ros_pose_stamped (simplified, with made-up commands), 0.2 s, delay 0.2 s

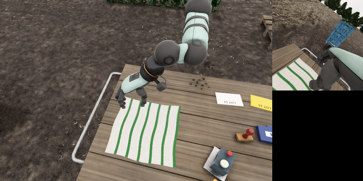R 665 -180 1083, 12 5 -99, 22 -97 -2, 56, tips 15 12 124, 24 82 126, 5 83 125, -14 82 122, -36 83 110. Camera 1002 -68 1606, -60 -17 -78, -24 97 -3
pose: {position: {x: 0.6654, y: -0.1804, z: 1.0825}, orientation: {x: -0.992, y: -0.111, z: -0.063, w: 0.017}}
gripper: {position: 0.0558}
thumb: {thumb_x: 0.0149, thumb_y: 0.0115, thumb_z: 0.1245}
index: {index_x: 0.0237, index_y: 0.0819, index_z: 0.1258}
middle: {middle_x: 0.0050, middle_y: 0.0827, middle_z: 0.1254}
ring: {ring_x: -0.0139, ring_y: 0.0823, ring_z: 0.1218}
little: {little_x: -0.0355, little_y: 0.0827, little_z: 0.1096}

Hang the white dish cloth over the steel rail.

pose: {position: {x: 0.6641, y: -0.1826, z: 1.0845}, orientation: {x: -0.993, y: -0.105, z: -0.054, w: 0.005}}
thumb: {thumb_x: 0.0150, thumb_y: 0.0116, thumb_z: 0.1245}
index: {index_x: 0.0237, index_y: 0.0817, index_z: 0.1258}
middle: {middle_x: 0.0050, middle_y: 0.0825, middle_z: 0.1253}
ring: {ring_x: -0.0143, ring_y: 0.0826, ring_z: 0.1218}
little: {little_x: -0.0354, little_y: 0.0825, little_z: 0.1099}
